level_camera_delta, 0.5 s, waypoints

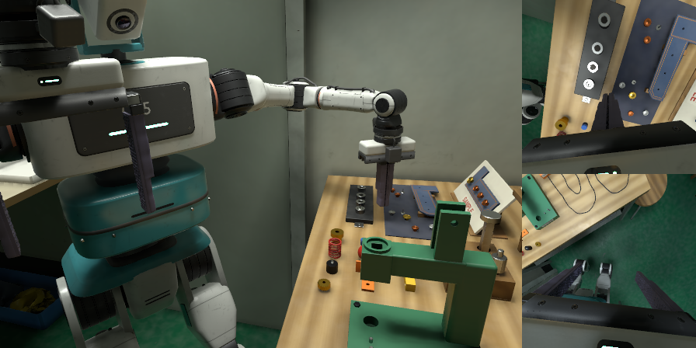R -205 180 341, 0 100 0, -81 0 -58, 128. L 302 426 837, 1 100 -1, 99 0 14, 2. Base. Camera 485, -2 37 93, 100 5 0

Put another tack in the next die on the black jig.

R500500500 L471500554501500500498 B500500500
